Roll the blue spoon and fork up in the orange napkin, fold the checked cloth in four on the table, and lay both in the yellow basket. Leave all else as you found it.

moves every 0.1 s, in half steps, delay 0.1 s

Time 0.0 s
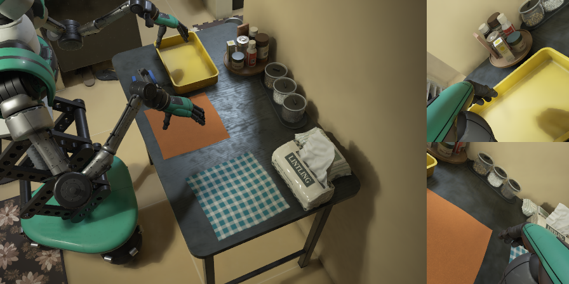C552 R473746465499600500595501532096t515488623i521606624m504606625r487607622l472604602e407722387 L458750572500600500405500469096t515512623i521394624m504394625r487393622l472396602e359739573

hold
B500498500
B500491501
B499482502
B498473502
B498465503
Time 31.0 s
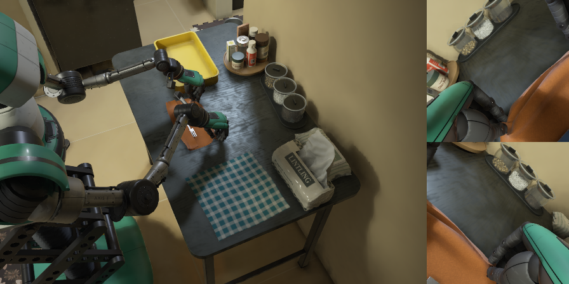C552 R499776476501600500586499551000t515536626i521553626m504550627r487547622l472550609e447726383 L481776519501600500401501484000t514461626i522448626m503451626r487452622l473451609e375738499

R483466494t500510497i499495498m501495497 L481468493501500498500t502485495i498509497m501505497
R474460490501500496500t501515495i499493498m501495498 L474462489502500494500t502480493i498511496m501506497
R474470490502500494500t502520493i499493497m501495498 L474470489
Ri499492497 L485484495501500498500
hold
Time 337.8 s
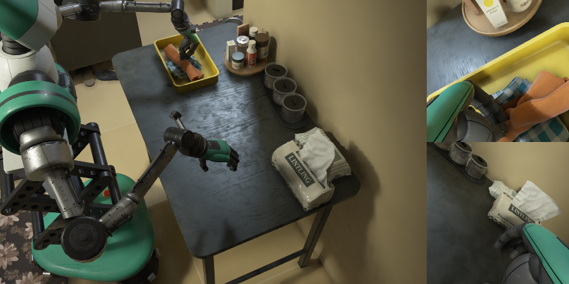C552 R500746422500600499594500535056t515512624i521582626m504582625r487582622l472585609e427705344 L468771574458586473427450453000t515461623i521448625m504448625r488453622l473450610e386705569

hold
hold
L500500500502500501500m500505499
hold
Lm501505498
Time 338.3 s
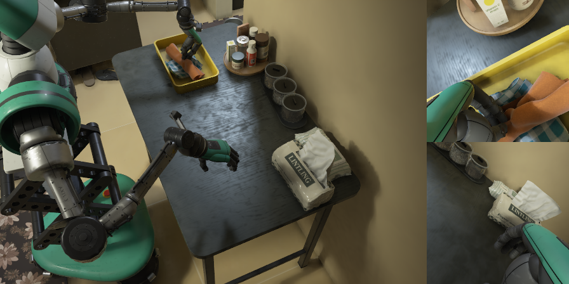C552 R500746422500600499594500535056t515512624i521582626m504582625r487582622l472585609e427705344 L469771575453583470430444455000t515461623i520448625m504448625r488453622l473451610e392705566

Lt502485495i500509497m501505498
hold
hold
Lt502484494i499509496m500506497
hold
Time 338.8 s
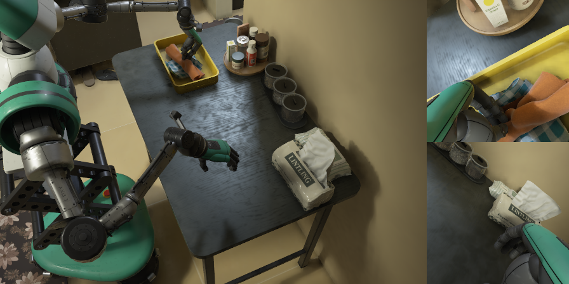C552 R500746422500600499594500535056t515512624i521582626m504582625r487582622l472585609e427705344 L469771575453583470430444455000t515462624i522449625m504449626r488453622l473451610e392705566

hold
hold
hold
hold
hold
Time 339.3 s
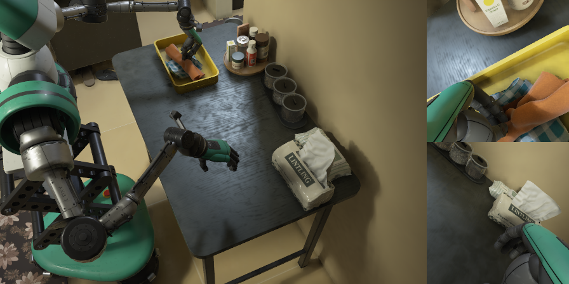C552 R500746422500600499594500535056t515512624i521582626m504582625r487582622l472585609e427705344 L469771575453583470430444455000t515461624i522449625m504449625r488453622l473451610e392705566

L502500501505500493500t501486495i499507497m501503498r500498500l500498500
L503502503509500486500t500495498i499499499m501497499r499492500l500496500e476496515
L503502503513500481500t500504500i499491500m500490500r500487500l499489500
L502500505514500477500t500508501i500490500m500490500r500491500l499488500
L503500503515500476500t500510501i500490500m500491500r500491500l500491500
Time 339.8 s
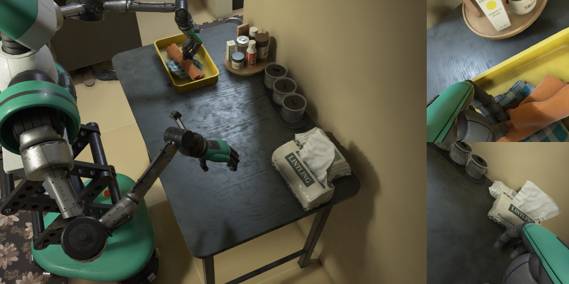C552 R500746422500600499594500535056t515512624i521582626m504582625r487582622l472585609e427705344 L470772575460588475426452452000t515461623i521446625m504446625r487446621l472447610e388704568

L505498504515500476500t500505500i500495500m500496500l500493500
L505496504517500476500t500501500r500496500
L505496504517500476500l500498500
L503492503514500477500i500501500
L503490503510500482500
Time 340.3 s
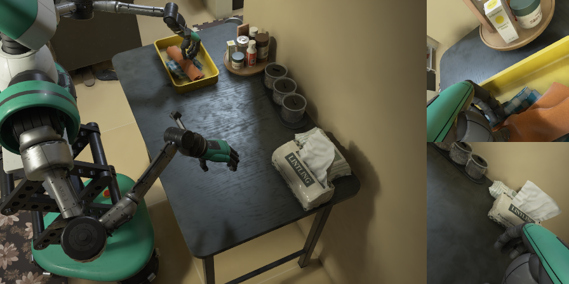C552 R500746422500600499594500535056t515512624i521582626m504582625r487582622l472585609e427705344 L472772576480597488418476447017t515469624i521437625m504437625r487437622l472435610e378705572

L501480503509500486500
L500472500506500489500
L497458497505500493500
L494448498503500497500
L491438495501500496500
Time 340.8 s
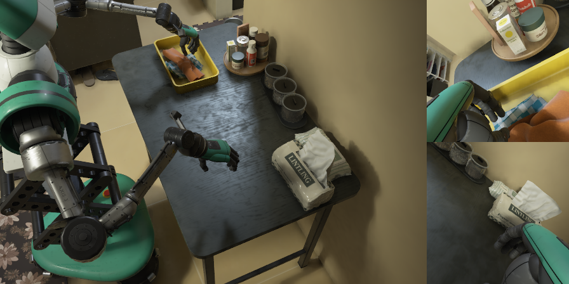C552 R500746422500600499594500535056t515512624i521582626m504582625r487582622l472585609e427705344 L473766577492600495416490446016t515469624i521438625m504437625r487437622l472435610e372703575

L486438491501502496500
L479448480501508498500
L472458471501518498500
L466470465503526499500
L465478462503528499500
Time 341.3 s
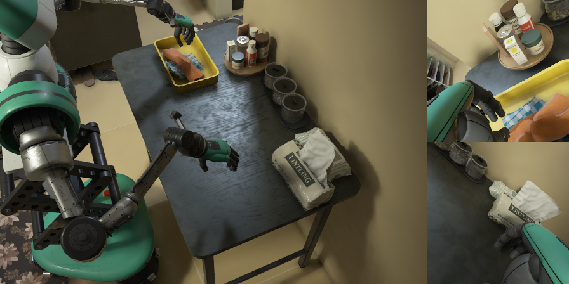C552 R500746422500600499594500535056t515512624i521582626m504582625r487582622l472585609e427705344 L469752573495600497413494451016t515469624i521438625m504437625r487437622l472435610e366698578

L475488474500518500500
hold
hold
hold
L500498500
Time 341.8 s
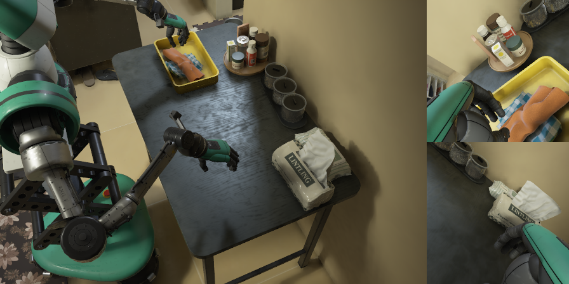C552 R500746422500600499594500535056t515512624i521582626m504582625r487582622l472585609e427705344 L464749568495600498407494463016t515469624i521438625m504437625r487437622l472435610e360695579

L496496499t500504500i500496500m500497500r500496500l500496500
L475488491t500509500i500491500m500491500r500491500l500491500
L450482485t500514500i500486500m500486500r500486500l500488500
L436476482t500514500i500486500m500486500l500487500
L435476481r500491500
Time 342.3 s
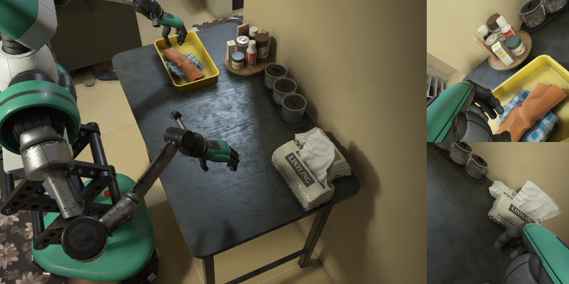C552 R500746422500600499594500535056t515512624i521582626m504582625r487582622l472585609e427705344 L459747566495600498407495463032t515476624i521430625m504429625r487429622l472427610e356693579

L437476480499500502500
L437476480
L437476480
L441478481
L462486489
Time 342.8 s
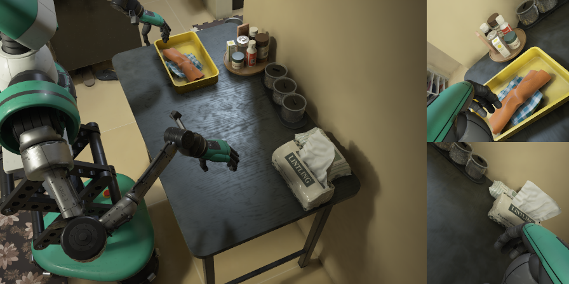C552 R500746422500600499594500535056t515512624i521582626m504582625r487582622l472585609e427705344 L442741562495600498407494463050t515486624i521421625m504420625r487420622l472419610e341682579

hold
L500500500
L502500501499500502500
L500500500
hold
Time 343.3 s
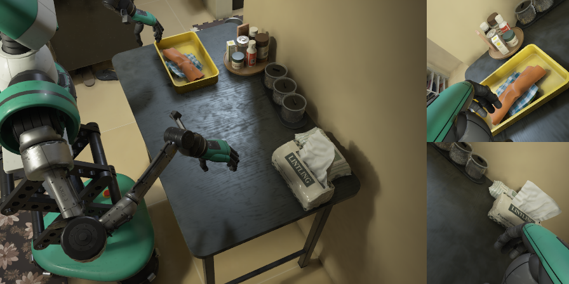C552 R500746422500600499594500535056t515512624i521582626m504582625r487582622l472585609e427705344 L437739560494600498407494463050t515486624i521421625m504420625r487420622l472419610e337678579

hold
hold
hold
hold
hold
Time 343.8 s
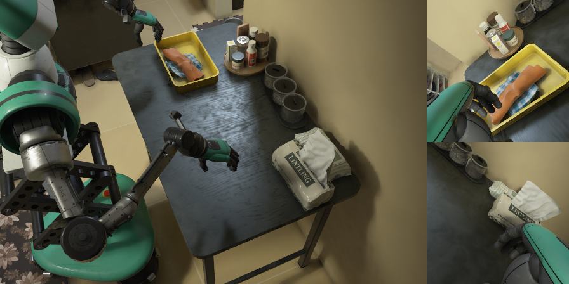C552 R500746422500600499594500535056t515512624i521582626m504582625r487582622l472585609e427705344 L437739560493600498407493463050t515486624i521421625m504420625r487420622l472419610e337678579

hold
hold
hold
hold
hold
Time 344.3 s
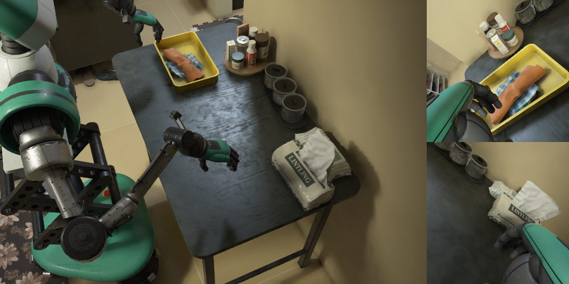C552 R500746422500600499594500535056t515512624i521582626m504582625r487582622l472585609e427705344 L437739560494600498407493463050t515486624i521421625m504420625r487420622l472419610e337678579

done
